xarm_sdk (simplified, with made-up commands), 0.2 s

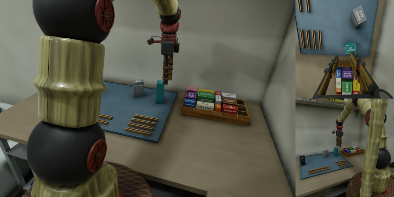R 638 -178 158, 0 -1 -100, 99 -13 0, 42. Base. Camera -209 -159 515, 87 7 -49, 9 -100 1
arm.set_servo_cartesian([638.3, -178.0, 158.3, 179.9, 0.5, 82.6])
arm.set_gripper_position(273)
base.move(0.0, 0.0, 0.0)

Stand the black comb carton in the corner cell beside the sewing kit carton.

arm.set_servo_cartesian([645.7, -109.7, 158.7, 179.9, 0.0, 84.1])
